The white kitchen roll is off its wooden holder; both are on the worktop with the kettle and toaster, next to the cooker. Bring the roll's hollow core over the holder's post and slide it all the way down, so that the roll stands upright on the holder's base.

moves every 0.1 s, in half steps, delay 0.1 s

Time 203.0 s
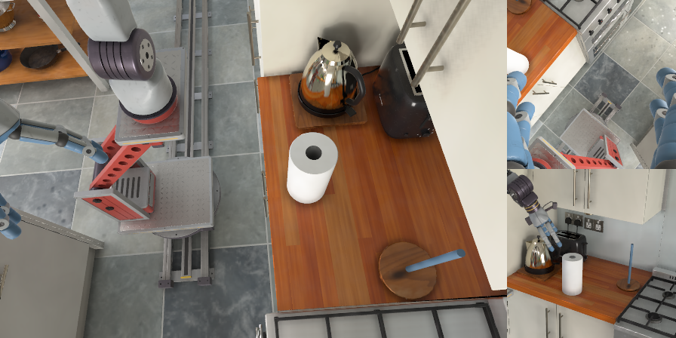C565 R421602293538587469429506430126t518426647i518574647m482574647r482426647e409540406

hold
R518508496499498499500t500504500i500496500m500496500r500504500
R547520490499494499500t500507500i500493500m500493500r500507500
R574534486500490497500t500510500i500490500m500490500r500510500
R591542483499488496500t500510500i500490500m500490500r500510500
R599548483497488494500t500509500i500489500m500489500r500511500
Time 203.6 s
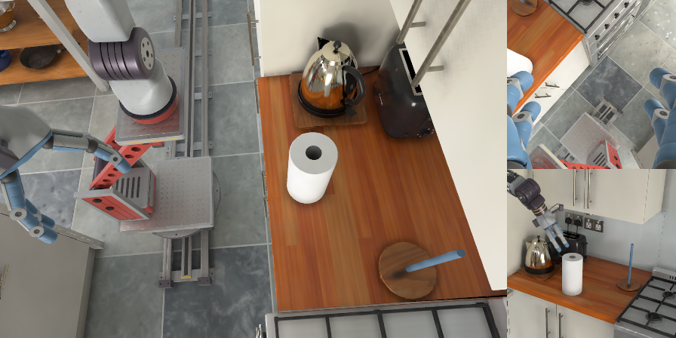C565 R433607290540587470432506427114t518435647i518565647m482565647r482435647e408540404

R602548486497490497500t500507500i500489500m500489500r500511500
R602550486497490497500t500505500i500489500m500489500r500511500
R603550487497490497500t500505500i500489500m500489500r500511500
R602550486499492496500t500506500i500489500m500489500r500511500
R603550487497494497500t500507500i500489500m500489500r500511500
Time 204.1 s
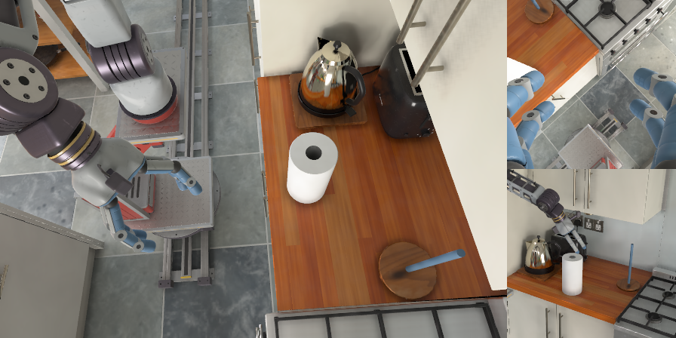C565 R460620287545585472440506420087t518445647i518549647m482549647r482451647e409540394

R602550489497494497500t500508500i500489500m500489500r500511500
R602550492496494496500t500509500i500489500m500489500r500511500
R602548489496494496500t500509500i500495500m500495500r500505500
R603548490494496497500t500509500i500495500m500495500r500505500
R603548490494496497500t500509500
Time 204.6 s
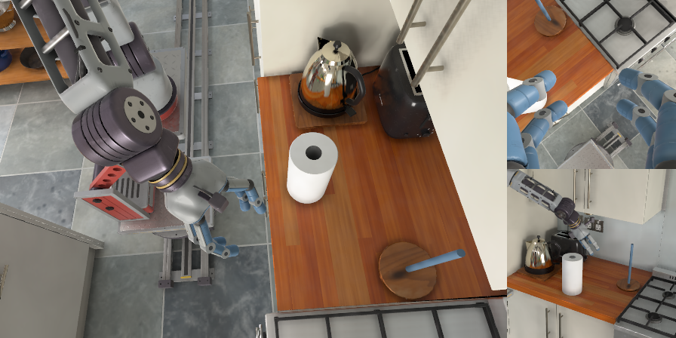C565 R487633284548584473444505417061t518458647i518536647m482536647r482464647e417542380

R603548493t500505500
R603548493496498496500t500505500
R605548494496498496500t500504499i500493499m500493499r500507499
R605546497493500496500t500502500i500500499m500500499r500500499
R605546497493500496500i500501500m500501500r500499500
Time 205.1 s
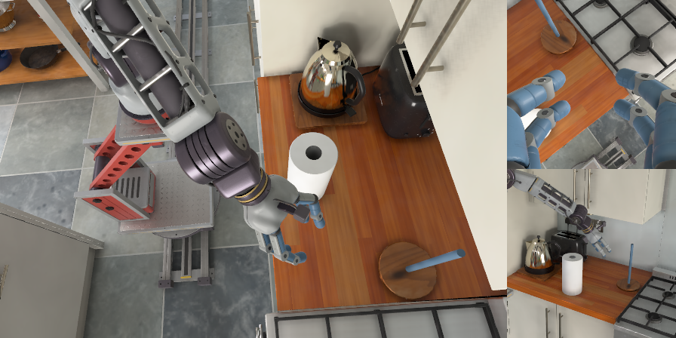C565 R514646282550582471446503416047t518467647i518531647m482531647r482469647e431548367

R606544499494500494500i500503500m500503500r500497500
R606544499494500494500
R606544501494500494500
R606542501496502493500
R607542503494502492500
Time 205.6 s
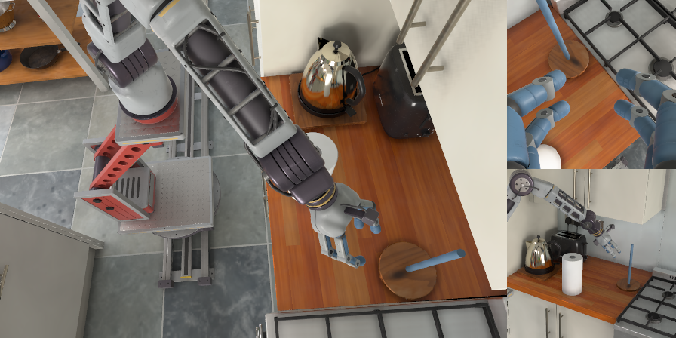C565 R542657282553578466446500416050t518467647i518533647m482533647r482467647e449557359

R606540504494502492500
R606542504494502492500
R605540506494502492500
R593536509494500492500
R574526506496500493500
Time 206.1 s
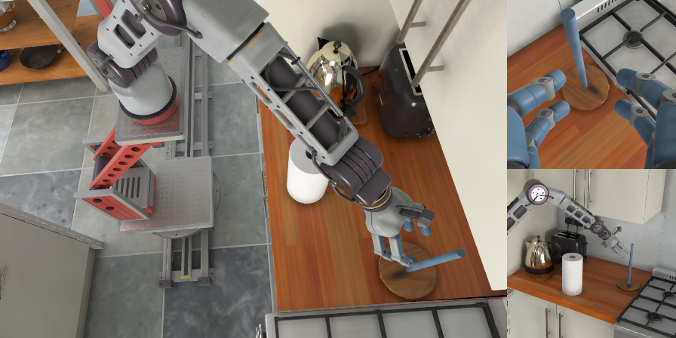C565 R572669283557572462444500417050t518467647i518533647m482533647r482467647e471573354

R545516503496502496500
R520506503
R504500501
hold
Rt500501500
R504518496t500505500i500496500m500496500r500504500
